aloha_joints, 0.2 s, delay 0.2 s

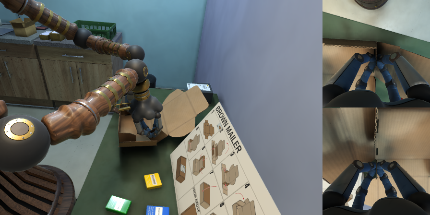R joints 39 62 -92 99 50 -86 15, 721 -119 871, 23 0 -97, 69 71 16, 3, tips 0 -11 177, 10 1 178, 0 12 177, -11 -1 178. L joints 38 52 -85 96 57 -100 13, 640 110 838, -8 -1 -100, -74 67 5, 3, tips 0 11 177, 11 -1 177, 0 -11 177, -11 0 177. Torso joints 383. Base. Camera 631 -798 1453, 15 82 -55, 99 -13 6
[0.658, 0.915, -1.478, 1.676, 0.988, -1.744, 0.223, 0.02, 0.000, 0.011, 0.177, 0.011, -0.001, 0.177, 0.000, -0.011, 0.177, -0.011, 0.000, 0.177, 0.680, 1.085, -1.608, 1.729, 0.880, -1.499, 0.265, 0.02, 0.000, -0.011, 0.177, 0.010, 0.001, 0.178, 0.000, 0.012, 0.177, -0.011, -0.001, 0.178, 0.383, 0.000, 0.000, 0.000]

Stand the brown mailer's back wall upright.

[0.660, 0.912, -1.488, 1.676, 0.975, -1.737, 0.227, 0.00, 0.003, -0.001, 0.169, -0.005, 0.006, 0.167, -0.007, 0.012, 0.160, 0.001, -0.006, 0.170, 0.811, 1.020, -1.766, 1.940, 0.519, -1.413, 0.420, 0.00, 0.000, 0.009, 0.163, -0.022, -0.004, 0.154, -0.002, -0.018, 0.155, 0.019, 0.002, 0.155, 0.383, 0.000, 0.000, 0.000]
